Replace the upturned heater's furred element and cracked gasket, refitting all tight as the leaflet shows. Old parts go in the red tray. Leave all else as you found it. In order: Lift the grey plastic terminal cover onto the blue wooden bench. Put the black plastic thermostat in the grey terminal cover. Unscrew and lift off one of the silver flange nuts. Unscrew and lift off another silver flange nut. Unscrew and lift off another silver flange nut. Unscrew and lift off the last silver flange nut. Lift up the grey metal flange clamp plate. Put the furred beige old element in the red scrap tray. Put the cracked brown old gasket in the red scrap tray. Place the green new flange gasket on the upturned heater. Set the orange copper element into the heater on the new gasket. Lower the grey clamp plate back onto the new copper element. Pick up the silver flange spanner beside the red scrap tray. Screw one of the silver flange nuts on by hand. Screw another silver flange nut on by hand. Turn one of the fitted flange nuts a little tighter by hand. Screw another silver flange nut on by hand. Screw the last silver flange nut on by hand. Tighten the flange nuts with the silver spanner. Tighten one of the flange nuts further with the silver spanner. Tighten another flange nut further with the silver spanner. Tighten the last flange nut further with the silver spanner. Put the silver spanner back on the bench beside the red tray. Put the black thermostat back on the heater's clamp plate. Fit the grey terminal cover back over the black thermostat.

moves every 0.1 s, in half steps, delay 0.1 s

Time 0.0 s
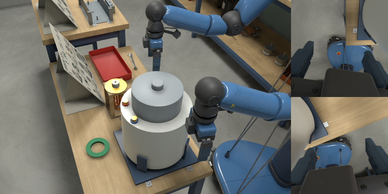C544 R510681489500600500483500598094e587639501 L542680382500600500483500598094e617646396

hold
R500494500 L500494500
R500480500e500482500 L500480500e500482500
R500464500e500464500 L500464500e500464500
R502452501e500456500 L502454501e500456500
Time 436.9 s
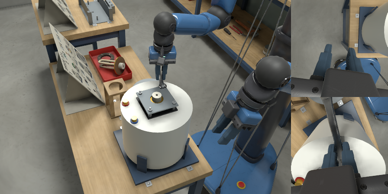C544 R516675459498600500600502507013e575637510 L553655371463593491477500597030e631637420

R518500498500516496500
R518500498500516496500
R518500498500516496500
R518500498500516496500
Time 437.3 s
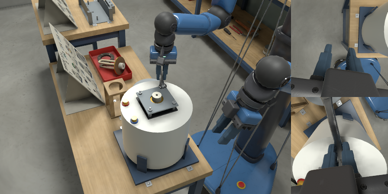C544 R517675459498600500600502502013e575637510 L553655371463593491477500597030e631637420

R520500498500516496500
R520500498500516496500
R520500498500516496500
R518500498500516496500
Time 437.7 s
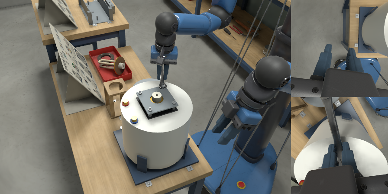C544 R517675459498600501600502497013e576637511 L553655371463593491477500597030e631637420

R520500498500516496500
R522500496500520496500
R524500495500526496500
R526500495500528496500
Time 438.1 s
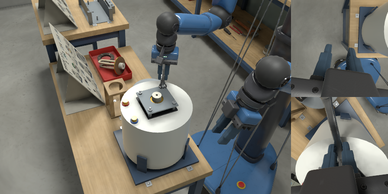C544 R519675459499600501599502489013e576638511 L553655371463593491477500597030e631637420

R526500493500530496500
R526500493500530496500
R526500491500530496500
R526500491498530496500
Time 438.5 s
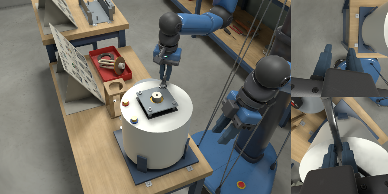C544 R521675459499600501596502473013e577638512 L553655371463593491477500597030e631637420

R526500489498532496500
R524500489498528496500
R522500490498520496500
R520500490498518496500
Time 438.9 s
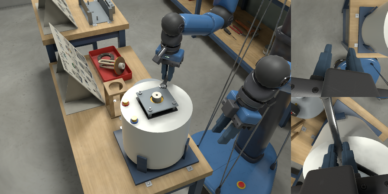C544 R523675458498600501592502460014e578638512 L553655371463593491477500597030e631637420

R520500490498518496500
R520500490498518496500
R520500490498516496500
R518500490498514496500
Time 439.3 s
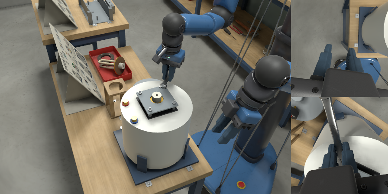C544 R523675458498600501589502455014e579638512 L553655371463593491477500597030e631637420

hold
R518500490498512496500
hold
hold
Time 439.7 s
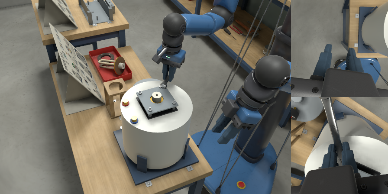C544 R523675458498600501589502454014e579638512 L553655371463593491477500597030e631637420

R510500494498500496500
R500500498498484496500
R496500500500484496500
R498500502500490498500
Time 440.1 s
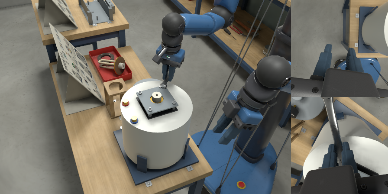C544 R523675458499600501591501460013e578638512 L553655371463593491477500597030e631637420

R502500504
R504500508
R504498508
hold
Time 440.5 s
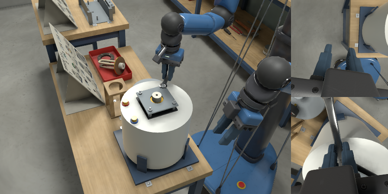C544 R523675459500600500592501462013e579638513 L553655370463593491477500597030e631637420

hold
R502500500
hold
R502498506
R504498514
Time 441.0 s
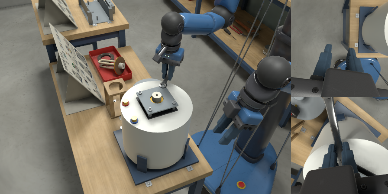C544 R523675460499600500592501462013e579638513 L553655371463593491477500597030e631637420

R504490512
R502480506
R500474504496498504500
R494470504490498510500
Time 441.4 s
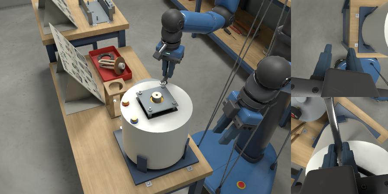C544 R523673462500600500593500462013e579638514 L553655371463593491477500597030e631637420

R489484526492478508500
R481508556502450504500
R476524581508430500500
R472532593508420498500
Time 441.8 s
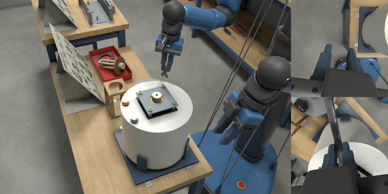C544 R521671468495600496598504481013e582639518 L554655371463593491477500597030e631637420

R470534597508416498500
R470536597508416498500
R470536597506416496500
R470534597504416498500
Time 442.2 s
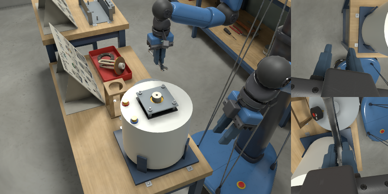C544 R514678489499600499590501543013e586639521 L553655371463593491477500597030e631637420

R468534597502416500500
R468536597502416500500
R468534597502418500500
R468534599502416502500
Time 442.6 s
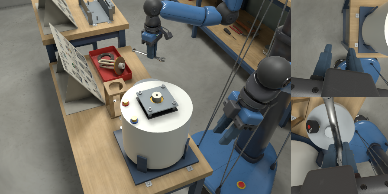C544 R507686511501600500546500589013e585639522 L553655371463593491477500597030e631637420

R468534599502416502500
R466536599502414500500
R466536599502414500500
R464536603502412502500
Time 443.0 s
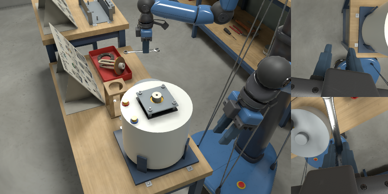C544 R500695532501600500483500599013e579639524 L553655371463593491477500597030e631637420

R464536605502408502500
R464538607502408500500
R462538607502408500500
R462536607502408500500
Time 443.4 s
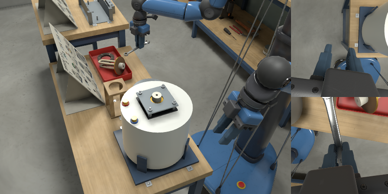C544 R493703556501600500424500565013e568636530 L553655371463593491477500597030e631637420

R464536607500408500500
R466534601500414500500
R468530591502422502500
R477520567502442502500
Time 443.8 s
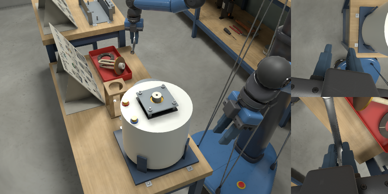C544 R485712579501600500400501501013e552629543 L553655371463593491477500597030e631637420

R489506530502474502500
hold
hold
R500498498500500500500
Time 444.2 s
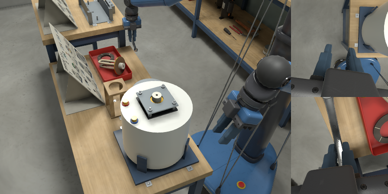C544 R482715588500600501403500475013e545623549 L553655371463593491477500597030e631637420

hold
R500502500 L500502502
R500512500e500514500 L500512502e500514500
R500528500e500530500 L500528500e500530500
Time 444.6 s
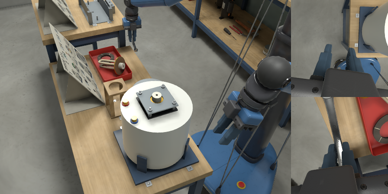C544 R482715587500600501403500475013e545623549 L553655371463593491477500597030e631637420

R500540500e496538502 L500542498e500540500
R500548500e492534504 L500550498e504542502
R500546500e494534504 L500548500e504540502
R500540500e498536502 L500540500e502540502
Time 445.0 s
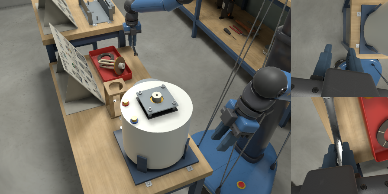C544 R482724587500600501403500475013e544630550 L553664371463593491477500597030e632645420

R500534500e502540500 L502534500e500538500
R500534500e500540500 L502536500e500538500
R500536500e500538500 L500536500e500538500
R500536500e500538500 L500536500e500538500
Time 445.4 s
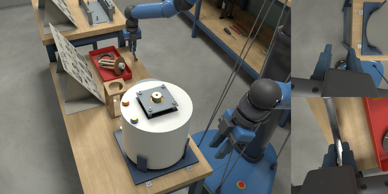C544 R482733587500600501403500475013e544639550 L553673371463593491477500597030e632654420

R500536500e500538500 L500536500e500538500
R500536500e500538500 L500536500e500538500
R500528500e504542498 L500530500e498538498
R500516500e508538496 L502516500e496530496
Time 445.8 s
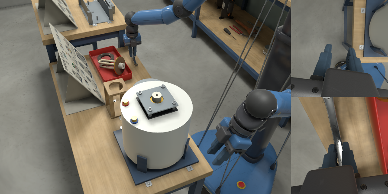C544 R482741587500600501403500475013e544647550 L553681371463593491477500597030e632662420

hold
L500500500
hold
hold
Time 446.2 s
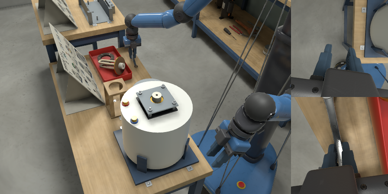C544 R482743587500600501403500475013e545652549 L553683371463593491477500597030e631666420

hold
R496510500
R492518498498498500500
R494518498
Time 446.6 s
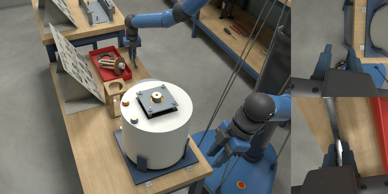C544 R482745587500600500403500475013e544651550 L553683371463593491477500597030e631666420

R498514498
R500508500
R500504500502500500500
hold
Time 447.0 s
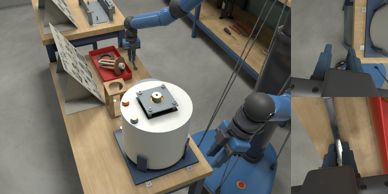C544 R481748587500600499403500475013e540647552 L553683371463593491477500597030e631666420

hold
R500502500502500500515
hold
hold
hold
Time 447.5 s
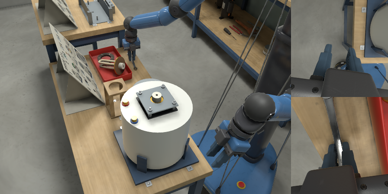C544 R481748587501600500403501474013e539647552 L553684371463593491477500597030e631666420

hold
hold
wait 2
R500496502 L500496500
R500486500e500486502 L500486500e500486500
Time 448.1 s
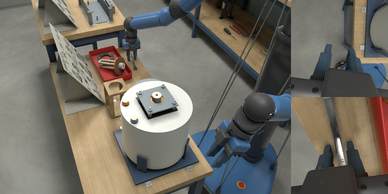C544 R481748587501600500403501474028e539648552 L553683371463593491477500597030e631666420

R500472500e498468502 L500472500e500470500
R500458500e502462500 L502458500e500460500
R502448500e510468496 L502450500e496458498
R502450500e508466496 L500450500e496458498
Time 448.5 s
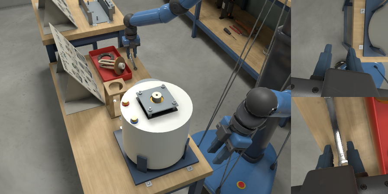C544 R481742587501600500403501474028e540642552 L553677371463593491477500597030e631660419

R502456500e504462498 L500454500e498460498
R500460500e500460500 L500460500e500460500
R500462500e498458502 L500464500e502460500
R500462500e498456502 L500462500e502460500
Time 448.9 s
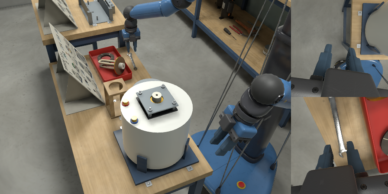C544 R481731587501600500403501474028e541634551 L553667371463593491477500597030e630651419

R500460500e498458502 L500458500e500460500
R500458500e500460500 L500460500e500460500
R500462500e496458502 L500464500e502460502
R502474500e488450508 L502474500e506464504
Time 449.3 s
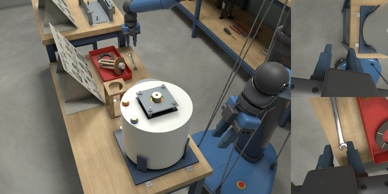C544 R481722587501600500403501474028e541625551 L553658371463593491477500597030e630642419

Re490470506
R500498500 L500498500
hold
hold
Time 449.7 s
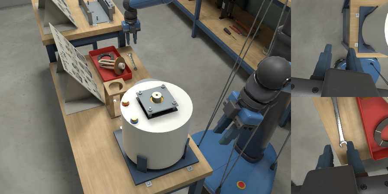C544 R481719587501600500403501474028e539619552 L554655371463593491477500597030e631637420

hold
R505494464500516500534
R510490428500530500500
R516488406500538500500
